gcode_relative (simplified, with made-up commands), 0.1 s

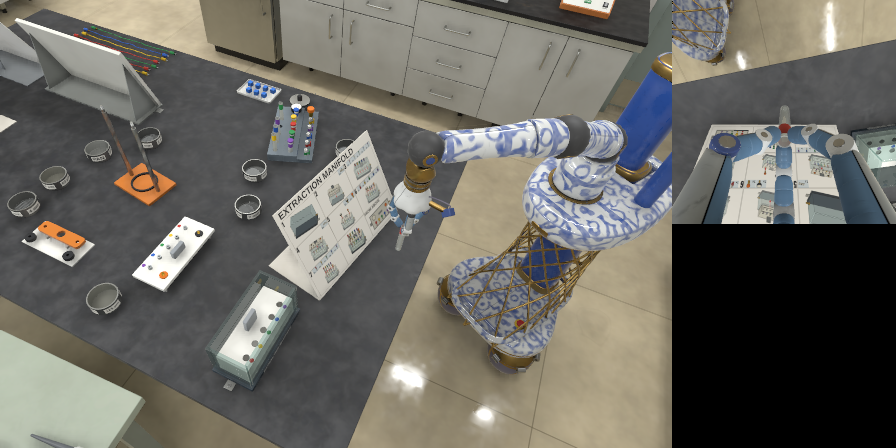R 662 -95 1062, 1 -1 -100, 99 -16 1, 10, tips 0 -12 146, 11 7 146, -12 7 146. Base. Camera 1211 376 1924, -37 -51 -78, -84 55 4

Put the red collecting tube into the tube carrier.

G91 G1 X0.0 Y0.0 Z0.0 A0.0 B0.0 C0.0 S0.0
M100 (base) 18.1 1.7 0.0
